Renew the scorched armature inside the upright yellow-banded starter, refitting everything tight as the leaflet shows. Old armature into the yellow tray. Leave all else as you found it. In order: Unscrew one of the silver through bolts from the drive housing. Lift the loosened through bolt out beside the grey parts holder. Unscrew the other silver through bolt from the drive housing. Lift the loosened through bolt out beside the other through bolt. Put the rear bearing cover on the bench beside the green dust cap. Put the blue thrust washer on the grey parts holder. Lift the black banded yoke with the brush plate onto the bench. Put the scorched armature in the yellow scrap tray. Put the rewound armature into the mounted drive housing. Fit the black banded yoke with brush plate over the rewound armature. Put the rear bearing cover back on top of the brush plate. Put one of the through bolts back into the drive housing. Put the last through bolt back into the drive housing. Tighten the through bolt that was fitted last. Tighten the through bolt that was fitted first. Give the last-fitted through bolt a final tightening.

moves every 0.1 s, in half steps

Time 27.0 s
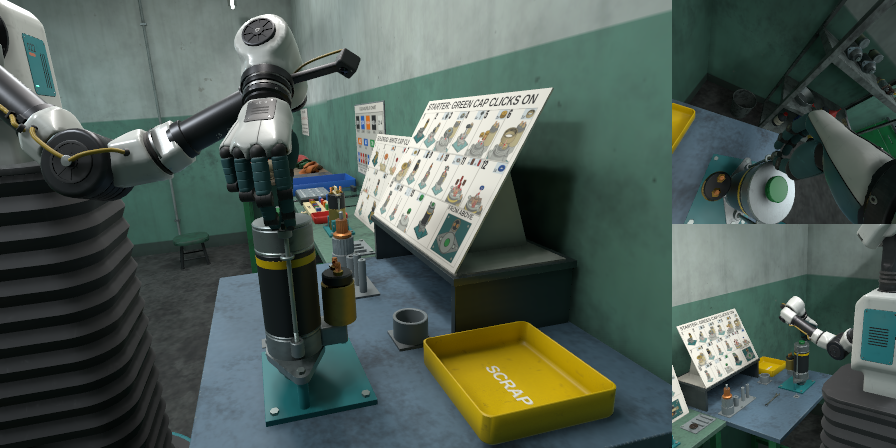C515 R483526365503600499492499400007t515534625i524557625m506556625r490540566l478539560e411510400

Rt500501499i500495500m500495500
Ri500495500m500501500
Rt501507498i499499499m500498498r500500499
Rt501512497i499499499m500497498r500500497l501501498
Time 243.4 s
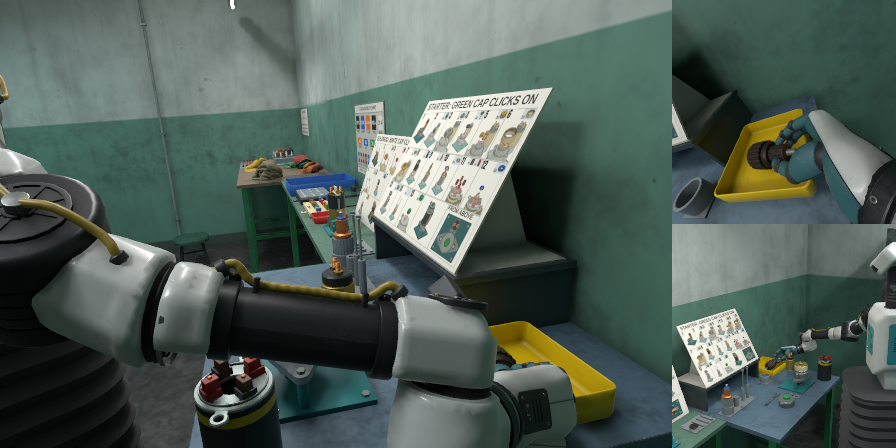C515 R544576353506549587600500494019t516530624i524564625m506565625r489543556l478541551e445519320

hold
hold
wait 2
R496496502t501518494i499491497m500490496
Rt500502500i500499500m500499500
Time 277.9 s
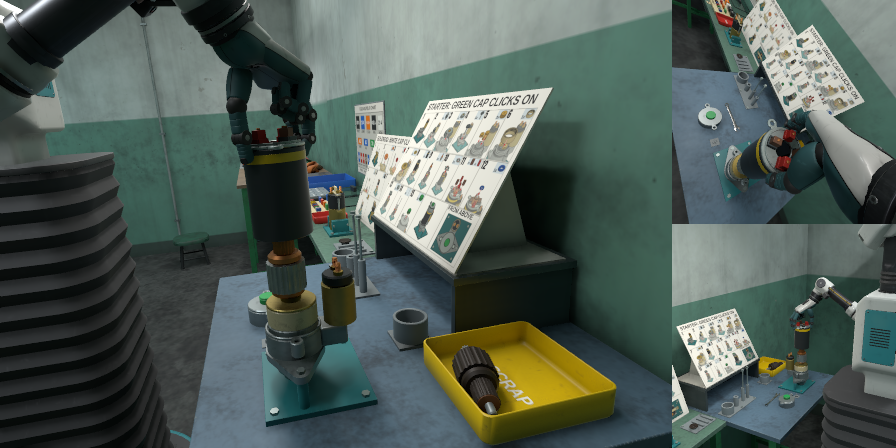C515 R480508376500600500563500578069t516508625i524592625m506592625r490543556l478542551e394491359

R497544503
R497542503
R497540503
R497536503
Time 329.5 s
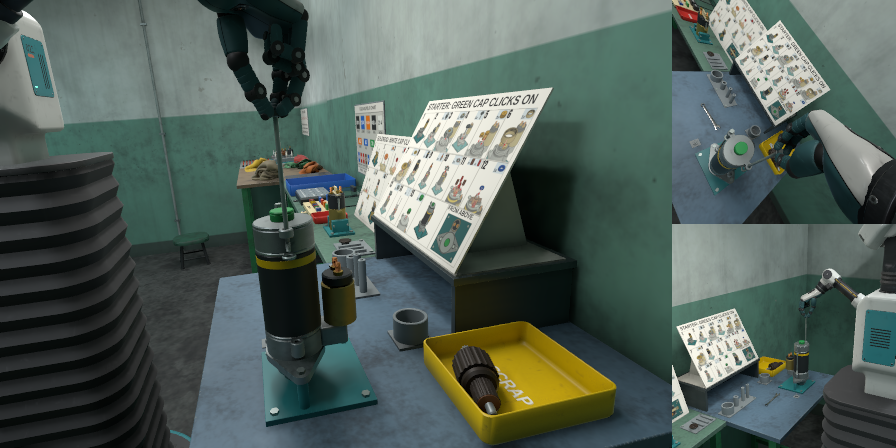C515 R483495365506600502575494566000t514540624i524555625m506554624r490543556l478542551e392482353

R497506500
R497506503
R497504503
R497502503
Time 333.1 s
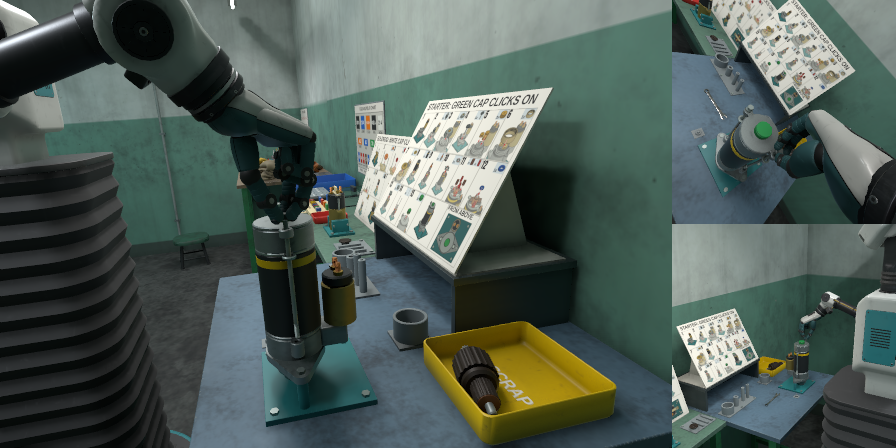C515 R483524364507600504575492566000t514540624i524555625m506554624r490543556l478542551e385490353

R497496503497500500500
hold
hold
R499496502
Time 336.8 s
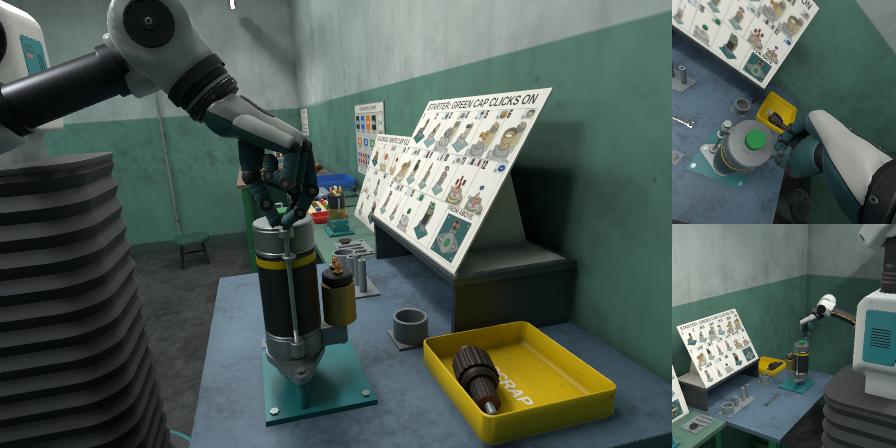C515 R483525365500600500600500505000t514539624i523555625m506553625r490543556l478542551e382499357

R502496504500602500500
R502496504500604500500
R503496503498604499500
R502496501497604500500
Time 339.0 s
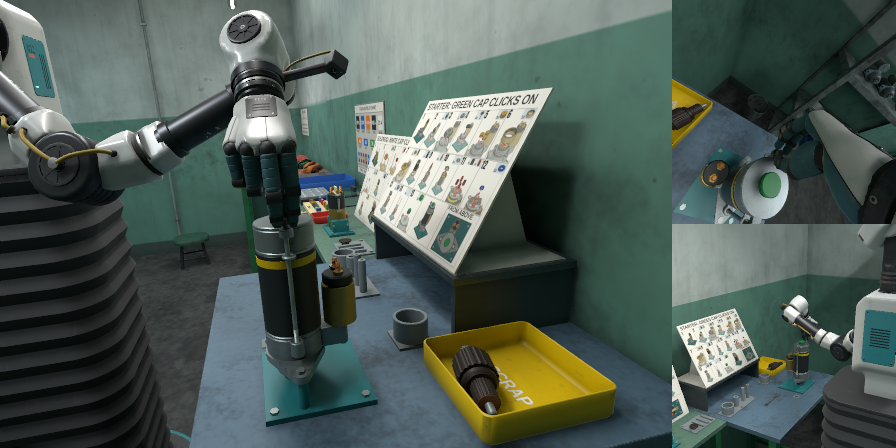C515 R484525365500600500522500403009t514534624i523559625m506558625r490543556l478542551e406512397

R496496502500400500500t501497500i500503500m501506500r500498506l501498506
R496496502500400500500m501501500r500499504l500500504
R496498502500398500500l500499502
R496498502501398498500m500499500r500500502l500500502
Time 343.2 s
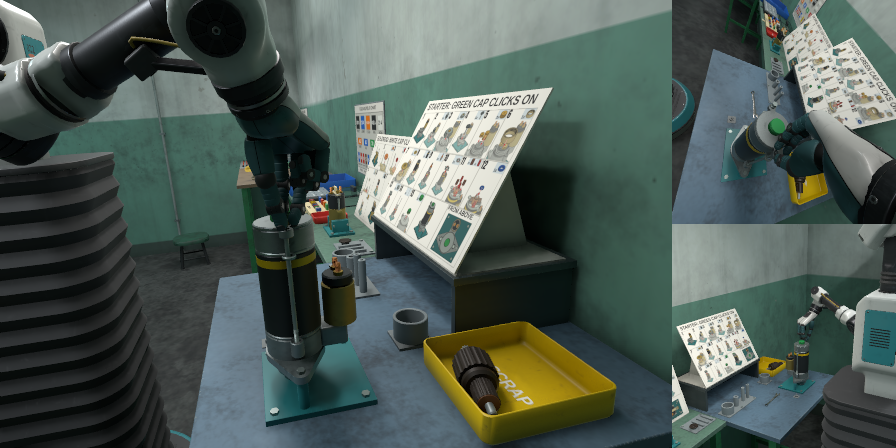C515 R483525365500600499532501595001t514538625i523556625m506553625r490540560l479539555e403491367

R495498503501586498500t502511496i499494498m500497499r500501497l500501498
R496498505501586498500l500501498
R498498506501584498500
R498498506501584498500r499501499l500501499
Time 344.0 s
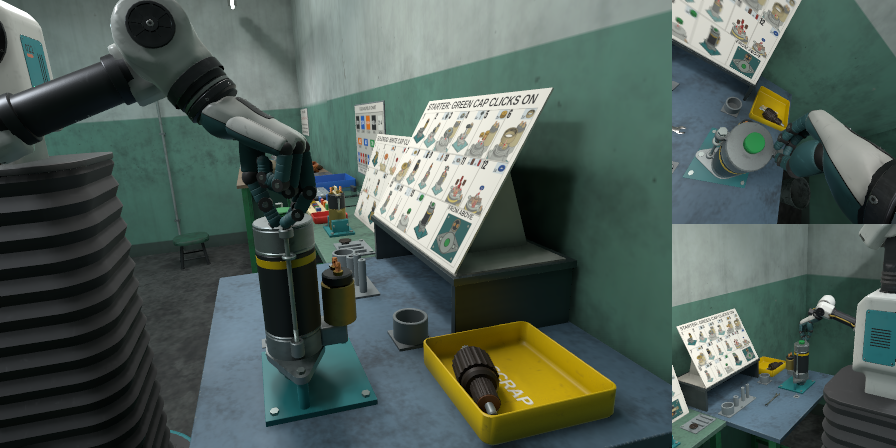C515 R483526365500600500599500490000t514539624i524556625m505553624r490542556l478541551e382502360

R502498504500608500500
R502498504500608500500
R500498503499606502500
R500498503499608502500
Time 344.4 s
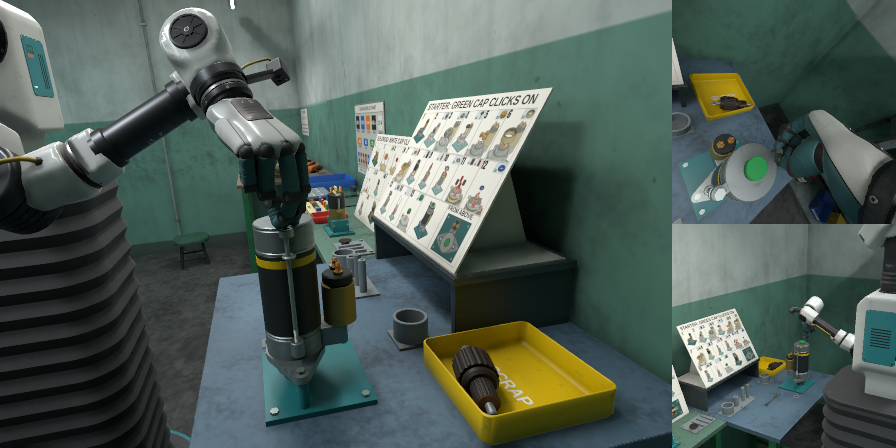C515 R483526365501600501571500429000t515539624i524556625m506553624r490543556l478542551e395515384

R502498501499606502500
R500496503499598502500
R499496502499584502500
R499496502499558502500
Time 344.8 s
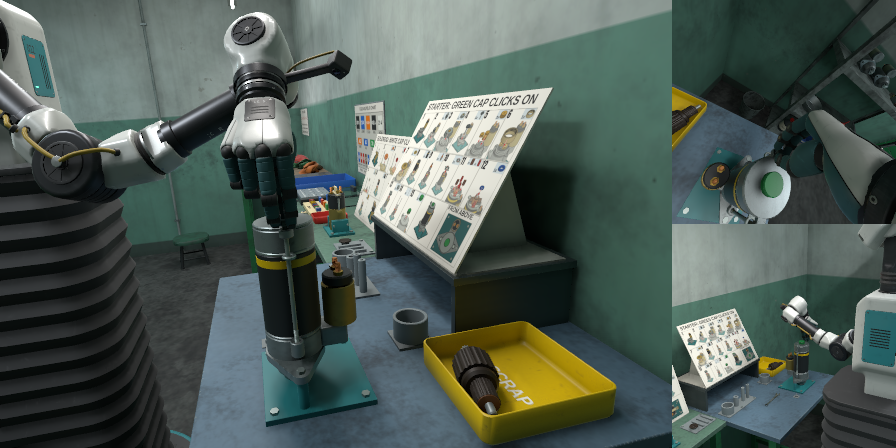C515 R483526366501600500500500400000t515539624i524555625m505552624r490543556l478542551e409509400

R499496502499528502500
hold
hold
R497494500i499496499m500498499
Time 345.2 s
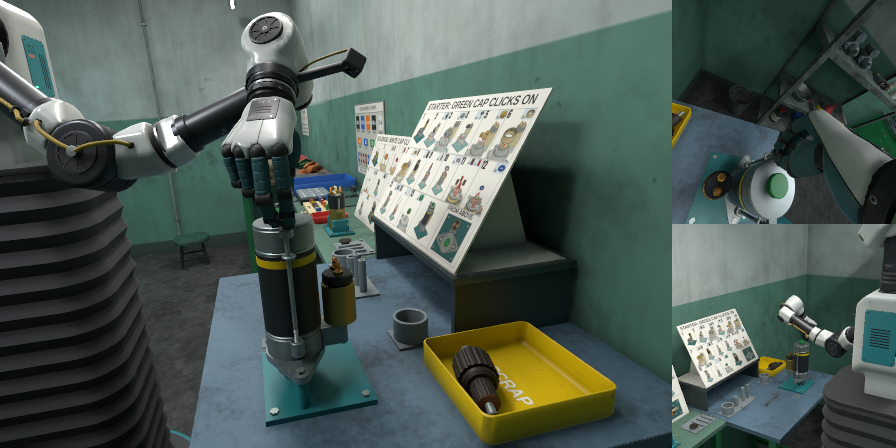C515 R483526366501600500487500401000t515539624i524556625m505552624r490543556l478542551e412507402

R497492500500494500500t501507497i499498499m501501499r500499502l500499501
R497492500500472500500t501499500i500503500m501506501r500499504l501498505
R497492500500446500500t500493500i500506500m501509501r500497507l501498508
R496492502500422500500t500493500i500506500m500509501r500498507
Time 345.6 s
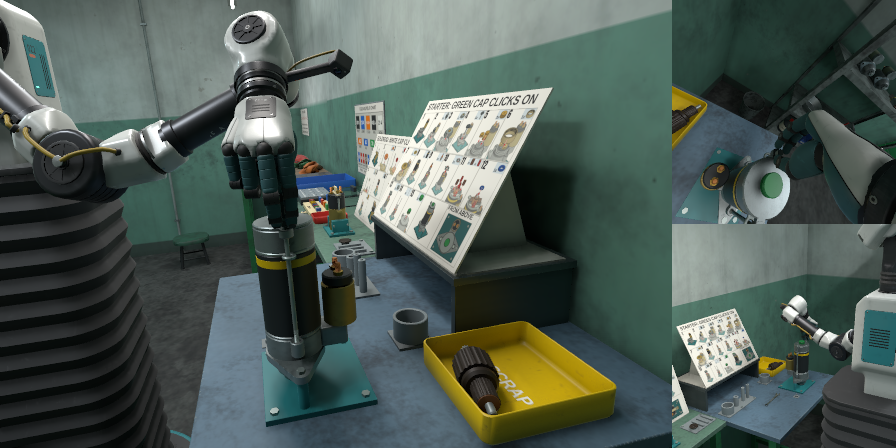C515 R483525366501600500507500400007t515536624i524559625m506558625r490541560l479540555e408510399

R496494502500406500500t500494500m500506500r500499505l500499504
R496496502500398500500t500497500m500502500
R496496502498398499500t500499500r500500502
R496496502500398500500
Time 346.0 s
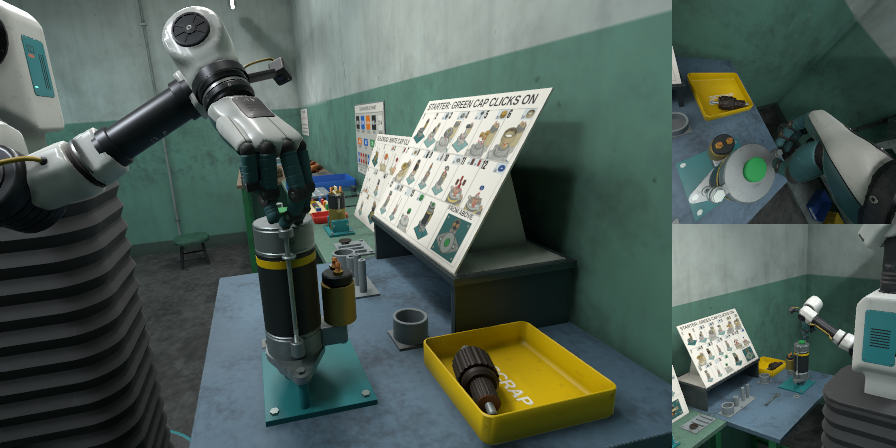C515 R483525365500600499576499435017t515531624i524563625m506563625r490540566l478539559e394514382

R497496503500400500500
R497496503501398498500
R497496503503400500500
R499494502503406500500
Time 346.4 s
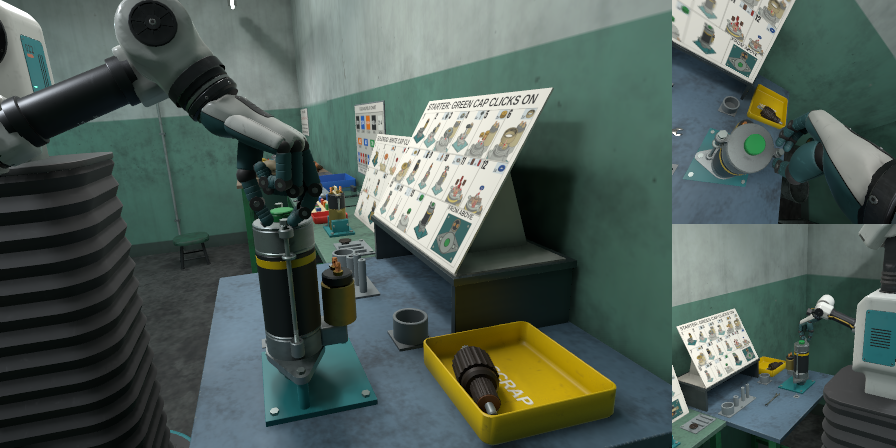C515 R482525366499600499600501503017t515531624i524563625m506563625r490540566l478539559e382502359

R500494500503410500500
R500496500501414498500
R501496498501416498500
R501496498500416500500
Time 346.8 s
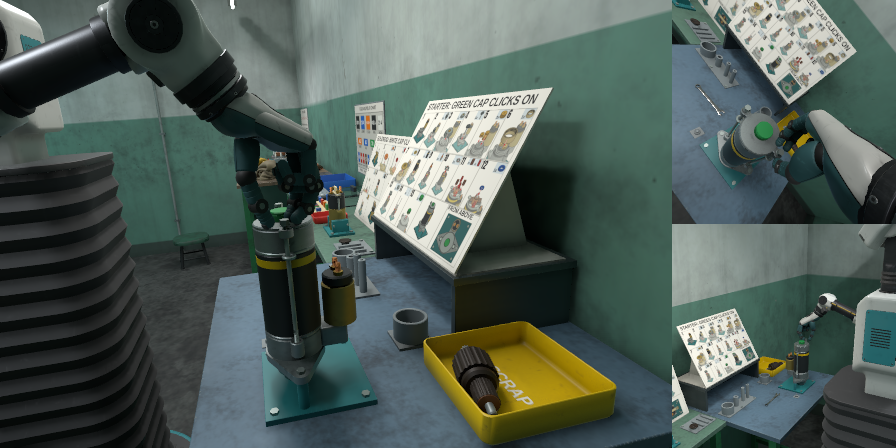C515 R483525365500600499579500561017t515531624i524563625m506563625r490540566l478539559e386494355

R502496501500412500500
R500496503500412500500
R500496503500414500500
R497496503500424500500
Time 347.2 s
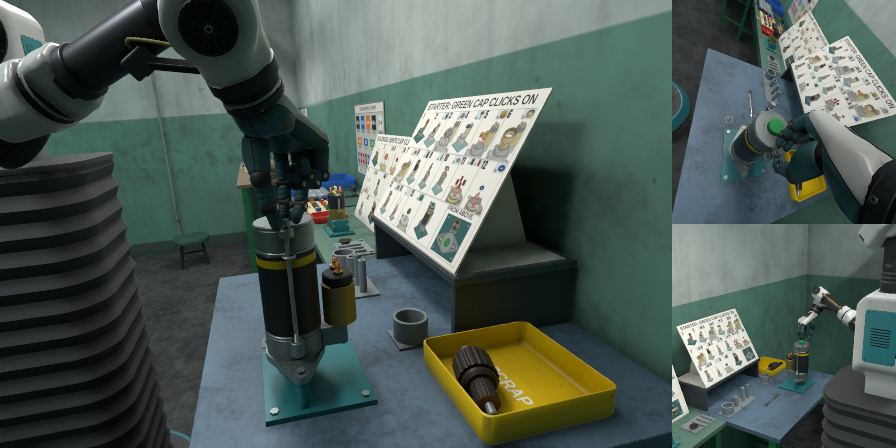C515 R483525365501600500536500593017t515531624i524563625m506563625r490540566l478539559e404491368

R495498506499444502500
R495500503499468502500
R493500502499486502500
hold
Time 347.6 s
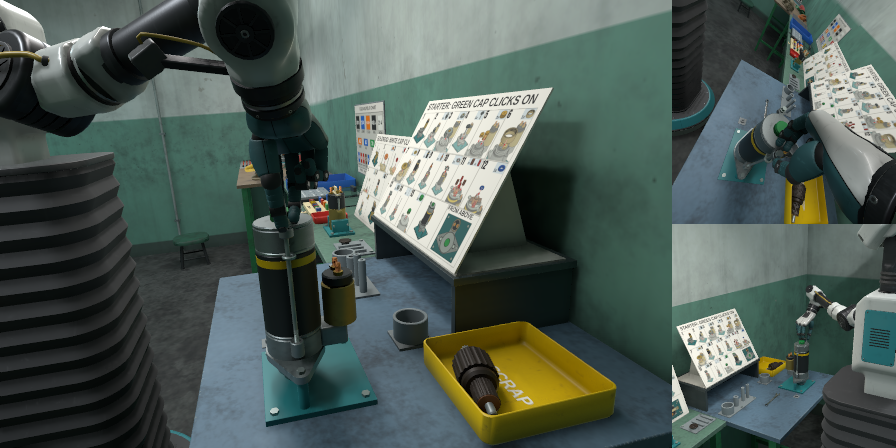C515 R483526365500600501508499600017t515531624i524563625m506563625r490540566l478539559e415484376

R494496500
hold
hold
Rt500504500i500496500m500496500
hold
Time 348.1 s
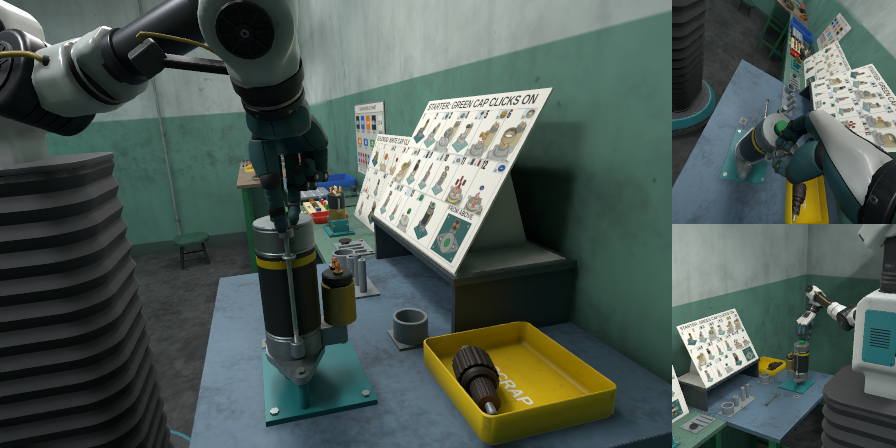C515 R483526365500600500508500600015t515532624i524562625m506562625r490540566l478539559e415483376

Rt500504500i500496500m500496500
Rt500504500i500496500m500496500
Ri500496500m500496500
Rt500504500i500496500m500495500
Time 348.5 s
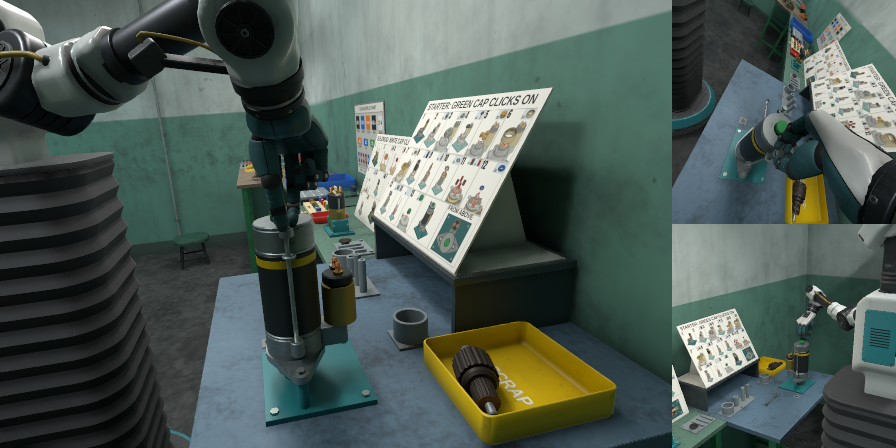C515 R483526365500600500508500600005t515536624i524556625m506557625r490540566l478539559e415484376

Rt500499500i500496500m499500500
Ri500495500m500501500
Rt500503499i499499499m500498499
Rt501508498i499498499m500496499r500500498l500500499
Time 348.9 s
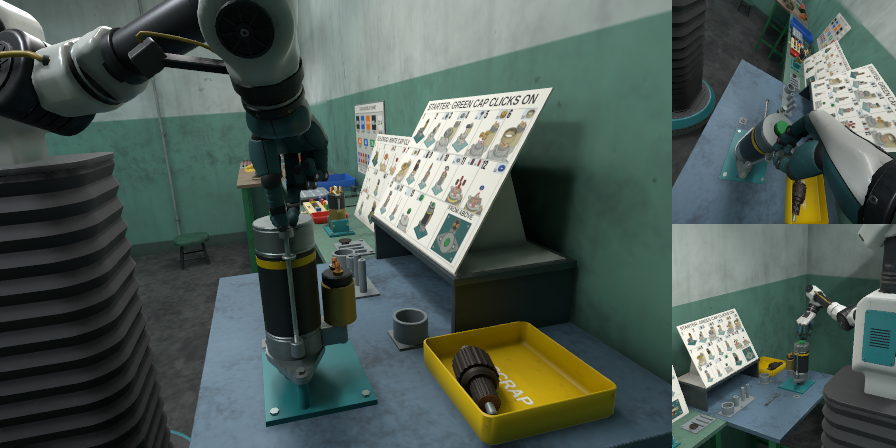C515 R483526365500600500508500600004t515535624i524553626m506556625r490540566l478539559e415484376

R496496502498506499500r500500497l501500497
R496496502498528499500t501508498i499497499m500496499r500500497
R494498500500552500500i499496498r500500497l501501497
R494498500500574500500t500508498m500497498r500500497
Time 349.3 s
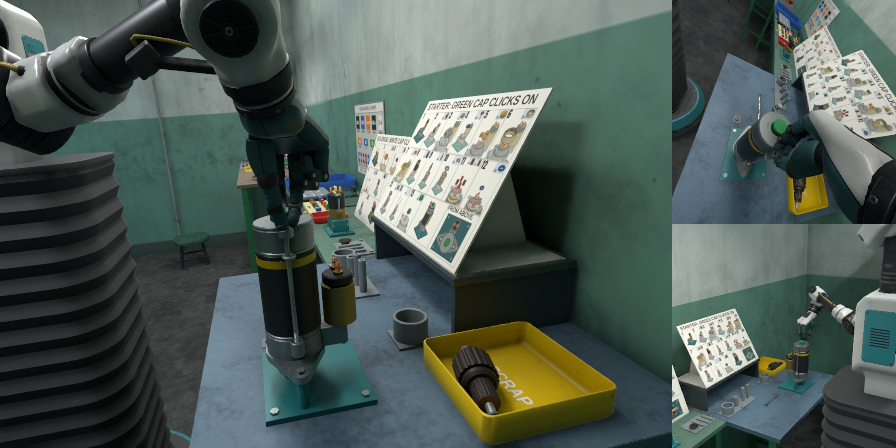C515 R483526365500600499527501596001t515538624i524554625m506554625r490540563l479539556e408489371

R493498502500586500500t500509497i499495498m500496498r500500497l500501498
R495498503501590498500t501511496m500495497r500500497l500500498
R496498505501588498500l500500498
R496498505501586498500m499494498r500501497l500501498
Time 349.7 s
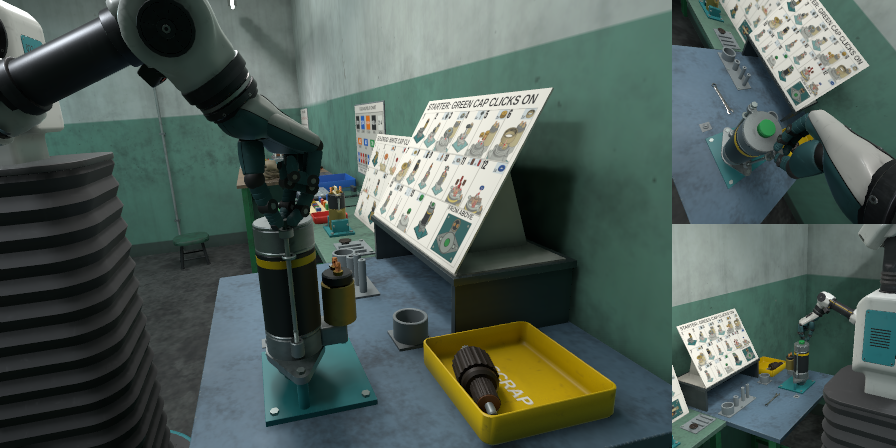C515 R483526365500600499578500562000t515539624i524554625m507554624r490540559l479540553e388494357

R496498505501584498500m499495499l500501498
R496498505500584500500
R498498506500590500500r499501499l500501499
R499500504500602500500
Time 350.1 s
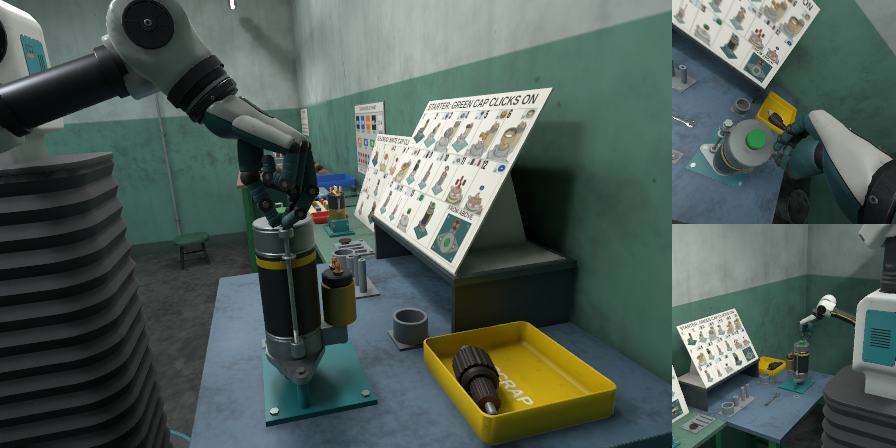C515 R483525365500600500599500514000t515539624i524554625m506554625r490541557l478541552e381499357

R499500504500606500500
R499498504500608500500r500502499
R500498503500608500500
R500498503499608502500
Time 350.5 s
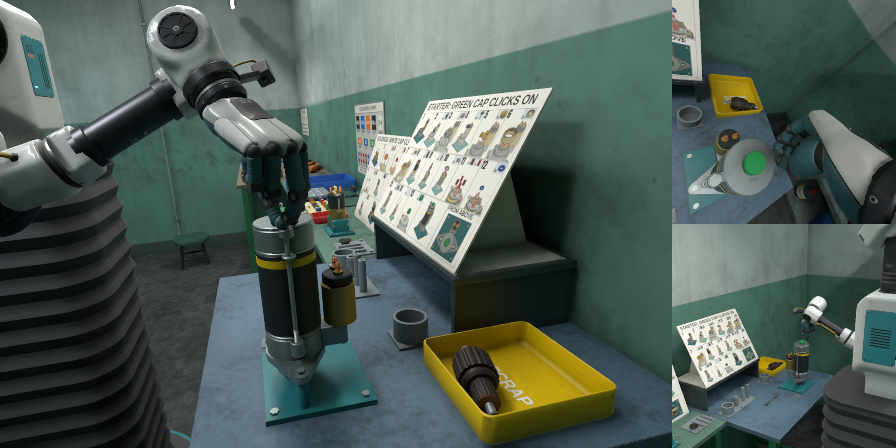C515 R483526365501600501575500434000t515539624i524554625m506553625r490543556l478542551e392514379

R499498502500608503500
R499498502500608503500
R499498502499596502500
R497498503499580502500
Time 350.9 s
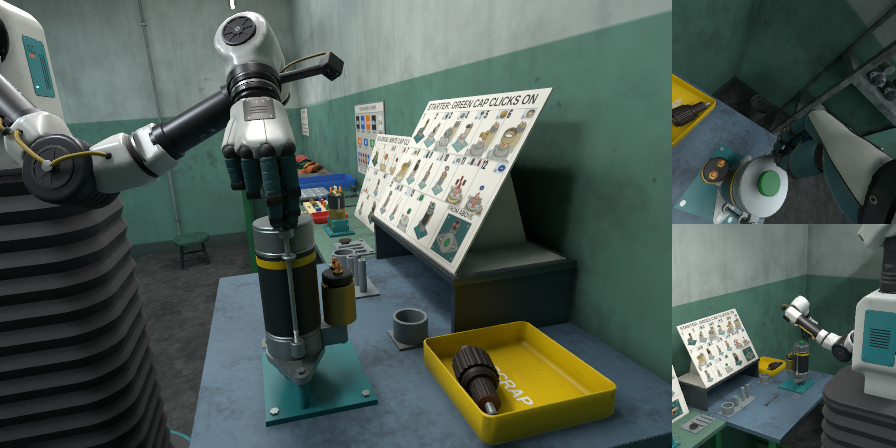C515 R483526366501600501510501401000t515539624i524554625m506552624r490543556l478542551e407511399

R496498502499552502500
Rt501509497m500498499
R496496502i498494498
R496496502500500500500t501510497
hold
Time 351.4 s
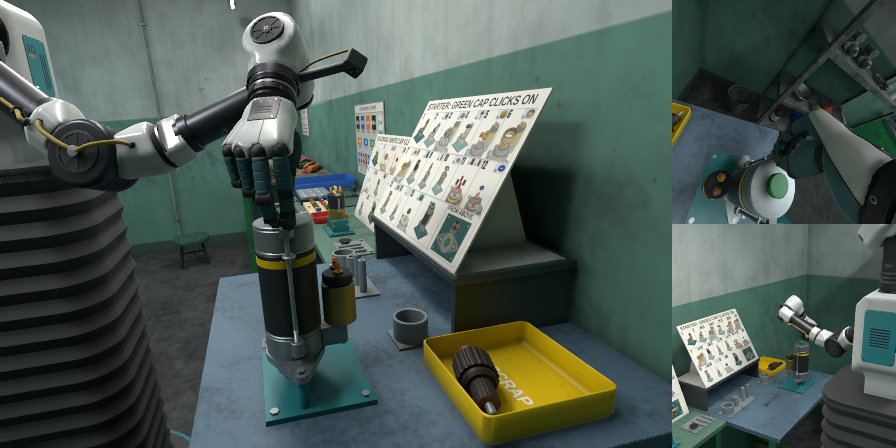C515 R483526366500600500487500401000t515539624i524554625m506552624r490543556l478542551e412507402

Rt500509497
R496494502t500504499i499497499m500499500
R497492500500496500500t500499500i500501500m500501500
R497492500500478500500t500497500i500503500m500503500
R496492502500452500500t500496500i500504500m500504500
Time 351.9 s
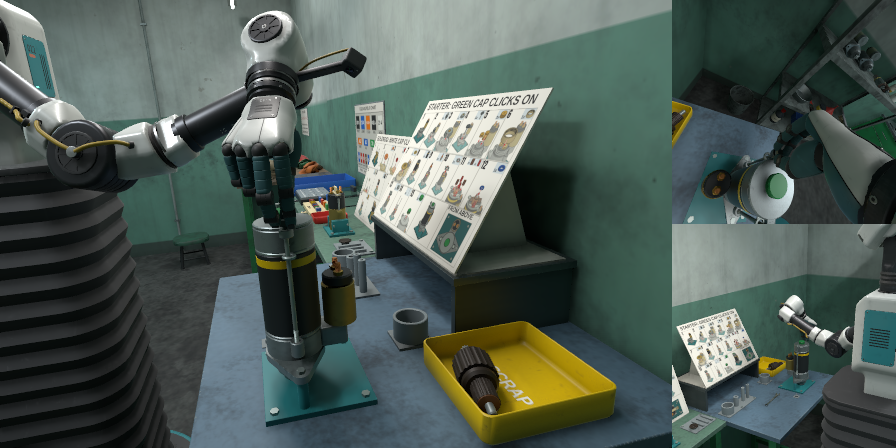C515 R483525366500600500493500400003t515537624i524556625m506554625r490543556l478542551e411508401

R496494502500428500500t500494500i500507500m500508500r500499502l500499501
R496496502500410500500t500496500r500498506l500499503
R497496500498402499500r500499504l500499503
R499496502500398497500l501498505
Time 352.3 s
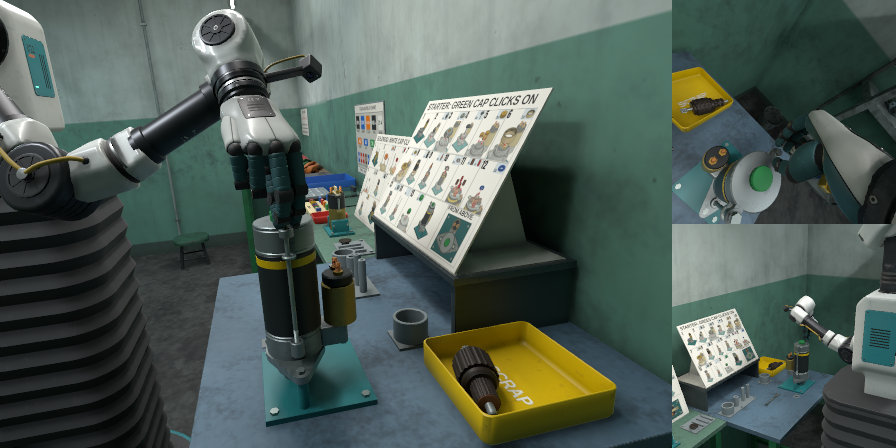C515 R483525365500600499551500414015t515532624i524562625m506562625r490541560l478541554e399514390

R497496503501398498500m501500500r500498504l501499503
R497496503500400500500l500500503
R497496503500398500500l500500502
R497496503503400500500r500500502
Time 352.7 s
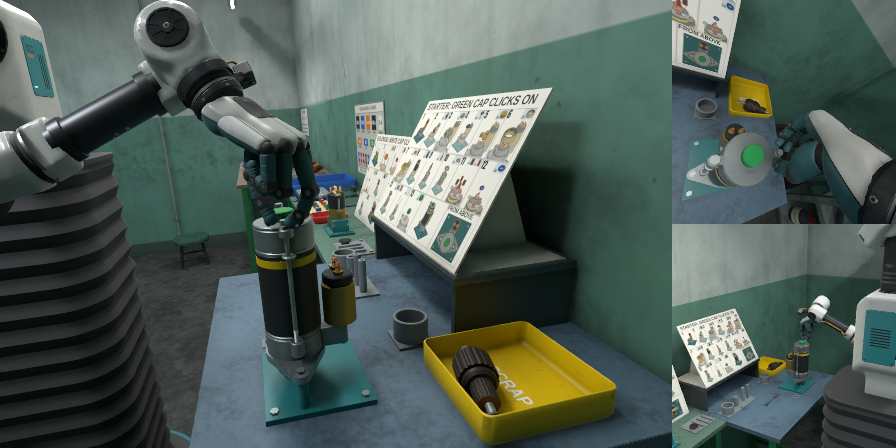C515 R483525365500600498596500471016t515532624i524563626m507562625r490539564l478540558e385508366

R497494503503404500500l501500501
R499494502503408500500r500501501l501500501
R502494501503412500500r500501501
R503494500503414500500
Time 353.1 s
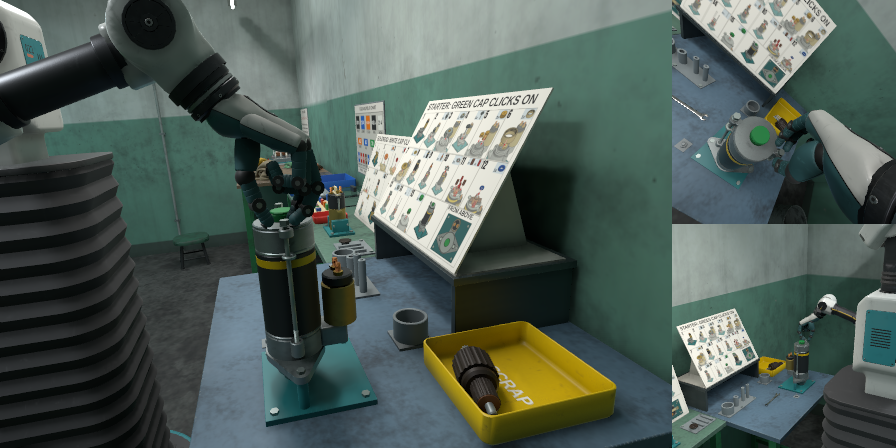C515 R482525365499600499593501538016t515532624i524563626m507562625r490540566l479539559e383495355

R501496498501416498500
R500496500501414498500
R500496500500412500500
R500496503500412500500
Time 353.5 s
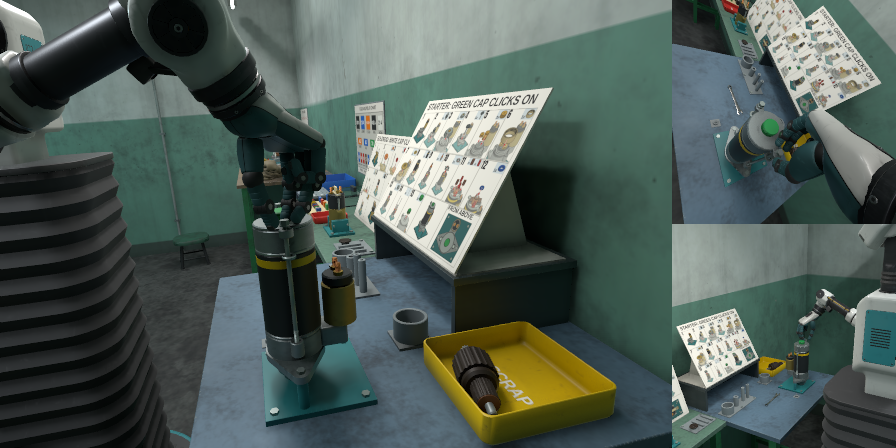C515 R483525365500600500554500584016t515532624i524563626m507562625r490540566l479539559e397493363

R499496504500418500500
R498498506499438502500
R495500506499460502500
R493500502499482502500
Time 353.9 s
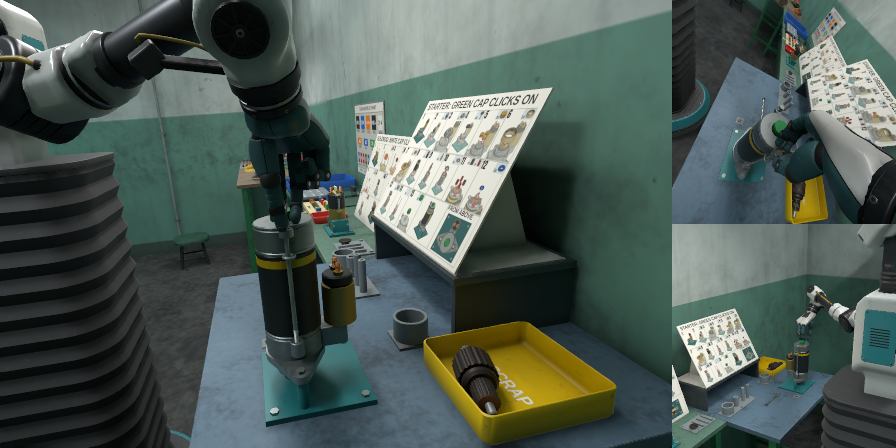C515 R484526365500600501510499599016t515532624i524563626m507562625r490540566l479539559e414485375

R493498499497494500500
R494496500
hold
Rt500503501i499496500m500497501
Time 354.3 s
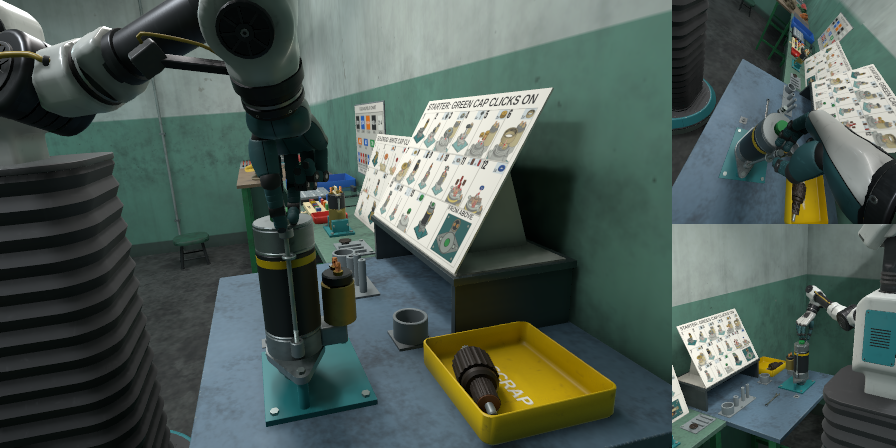C515 R483526365500600500507500600016t515532624i524563625m507562625r490540566l479539559e415484377

Rt500504501i500494500m500496501
Rt500505500i500494500m500495500
Rt500506500i500494500m500494500
Rt500503500i500494500m500494500
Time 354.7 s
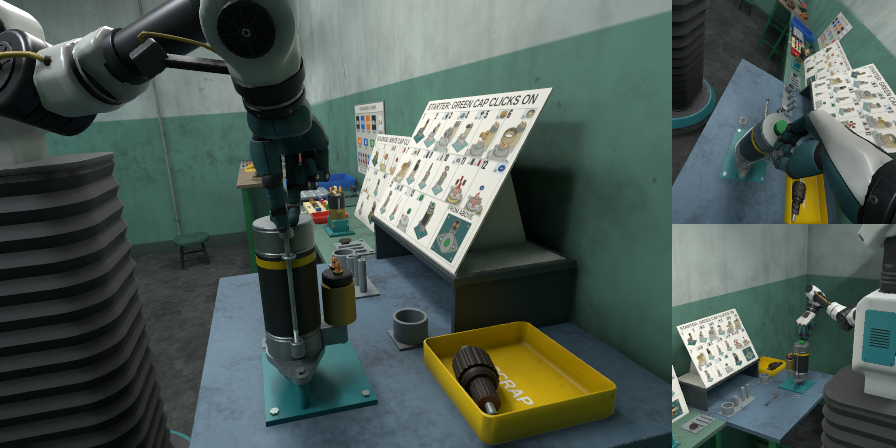C515 R484526365500600500507500600006t515536625i524556626m507556626r490540566l479539559e415484377

Rt500501500i500494500m500494500
Rt500506498i499497499m499498499
Rt501511496i498497497m499497497r500500498l500500499
R494498500500502500500t501515495i498496497m499496497r500500497l500500497
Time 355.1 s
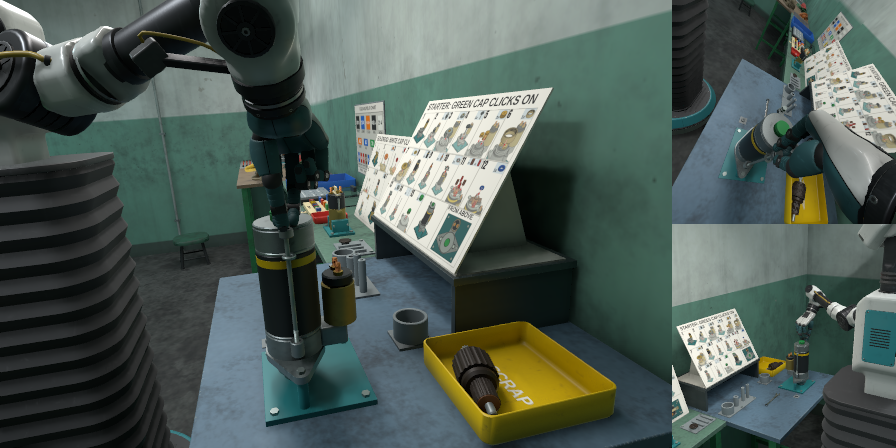C515 R483526365500600500508500600001t515537625i524553627m506553625r490540566l479539559e415484377

R496498502500520500500t501510497i499497498m500498499r500500497
R496498502500544500500i499496498m500498499r500500497l501500497
R493498502501564498500t501510497m500498499r500500497
R493498502501580498500t501511497i499495498m500497499r500500497l501501498
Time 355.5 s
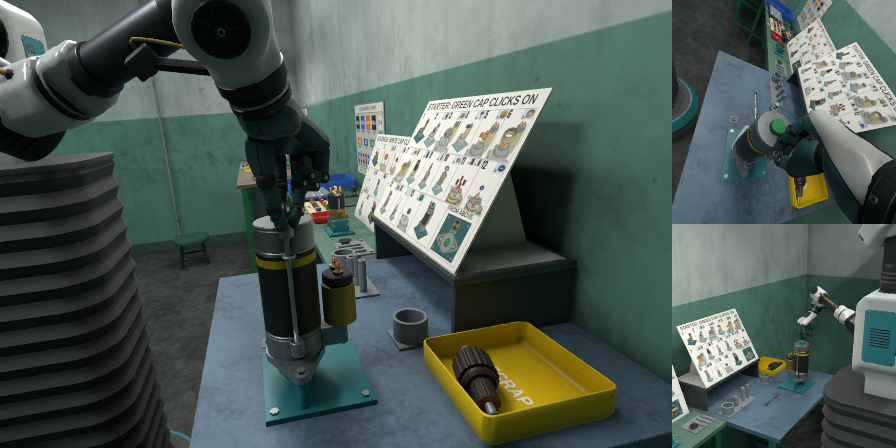C515 R483526365500600499535500594001t515538625i524554625m506553624r490540562l479539555e405491369

R495498503500586500500t501512496i498494498m500496498r500500497l500500498
R496498505500588500500l500500498
R496498507501586498500r500501497l500500498
R496498507501586498500l500501498
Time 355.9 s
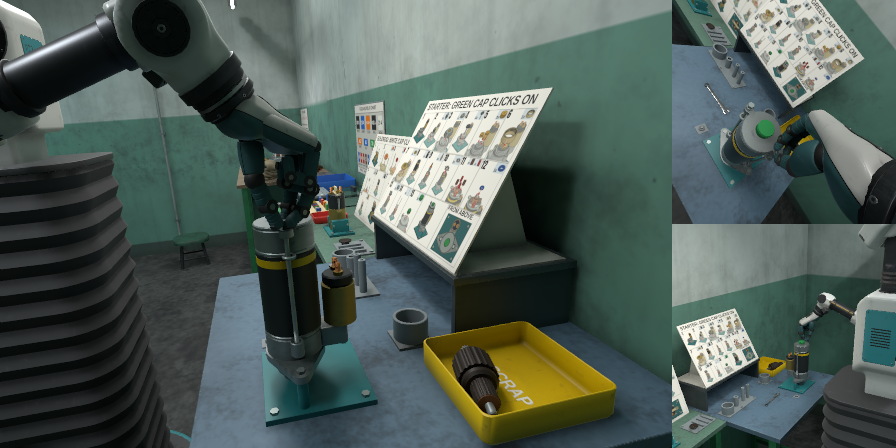C515 R483526365500600499583500556000t515539624i524555626m506553624r490540558l479540553e387494356

R498498506501586498500
R498498506501588498500i499493497r499501499l500501499
R499498507500596500500
R500498506500602500500
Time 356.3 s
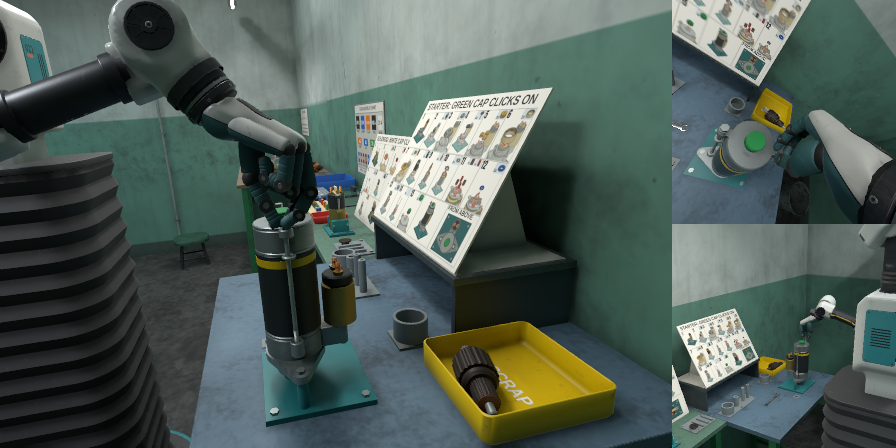C515 R483526365500600500600500495000t515539624i524554625m506553624r490541557l478541551e382501359

R500498506500608500500r500502499l500501500
R499498504500608500500
R500498503500608500500
R500498503499606502500
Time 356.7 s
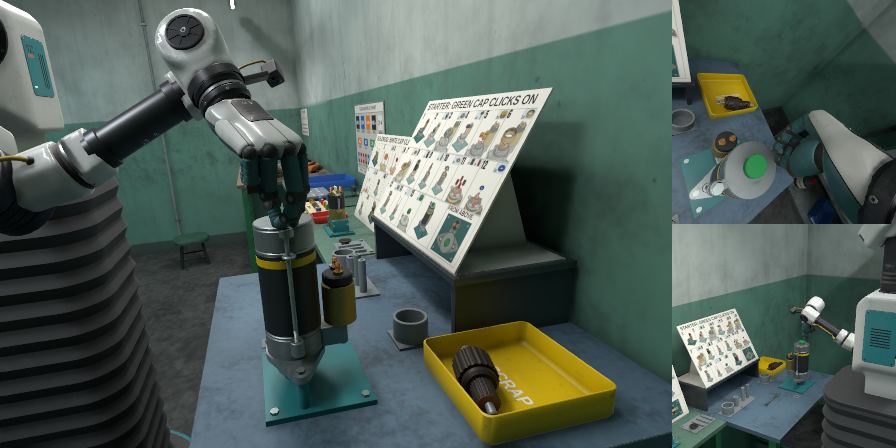C515 R483526365501600500575500434000t515539624i524554625m506553624r490543556l478542551e394515382

R500498503499608502500
R500498503499604502500
R499498502499588502500
R499496502499568502500
